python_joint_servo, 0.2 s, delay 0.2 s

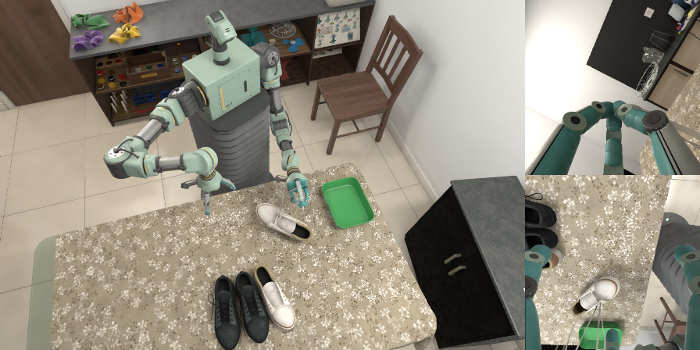R joints 115 68 -105 124 -114 111 70, 377 -334 404, -1 1 -100, -63 77 1, 142, tips 0 -82 147, 71 41 146, -71 41 146. L joints 18 -2 -30 93 0 -10 68, 615 -69 345, 84 -50 20, -31 -76 -57, 0, tips 0 7 149, 4 -2 148, -6 -1 148. Torso joints 499. Base. Camera 994 -568 1564, -41 32 -85, 64 77 -1
right.servo_j([1.999, 1.184, -1.836, 2.170, -1.988, 1.944, 1.220])
right.gripper.move(0.142)
right.move_thumb(0.000, -0.082, 0.147)
right.move_index(0.071, 0.041, 0.146)
right.move_middle(-0.071, 0.041, 0.146)
left.servo_j([0.321, -0.029, -0.526, 1.632, -0.006, -0.167, 1.180])
left.gripper.move(0.000)
left.move_thumb(0.000, 0.007, 0.149)
left.move_index(0.004, -0.002, 0.148)
left.move_middle(-0.006, -0.001, 0.148)
torso.move(0.499)
base.move(0.000, 0.000, 0.000)

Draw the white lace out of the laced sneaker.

left.servo_j([0.281, 0.002, -0.521, 1.570, -0.027, -0.044, 1.151])
left.gripper.move(0.041)
left.move_thumb(0.000, -0.022, 0.129)
left.move_index(-0.028, 0.017, 0.118)
left.move_middle(0.027, 0.016, 0.118)
